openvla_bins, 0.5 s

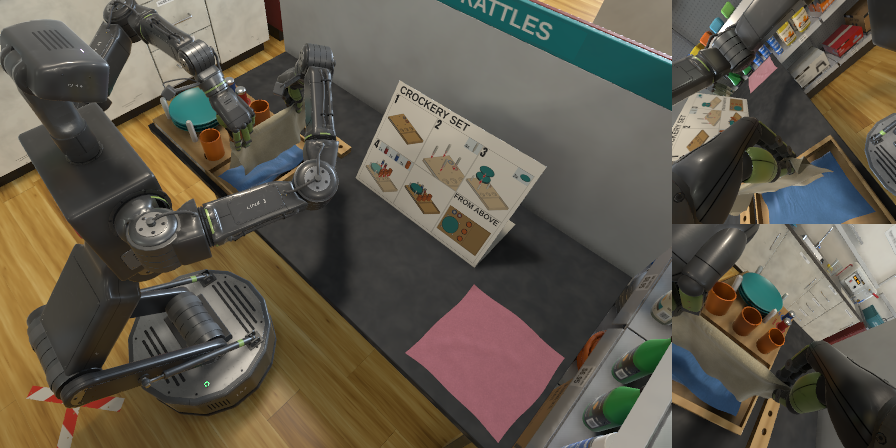R -112 -321 1156, 8 51 86, -69 -59 41, 0, tips 15 35 125, 25 50 126, 6 49 126, -10 43 56, -22 41 51. L -250 -209 1095, 5 53 84, -70 -59 41, 0, tips 14 -39 126, 25 -52 126, 6 -52 127, -10 -43 56, -22 -42 51. Base. Camera 1753, 0 -57 -82

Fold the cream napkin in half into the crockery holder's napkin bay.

138 106 112 150 148 114 0 128 128 128 128 128 128 128 128 128 128 128 128 128 128 128 144 120 143 155 151 112 0 128 128 128 128 128 128 128 128 128 128 128 128 128 128 128 128 128 128
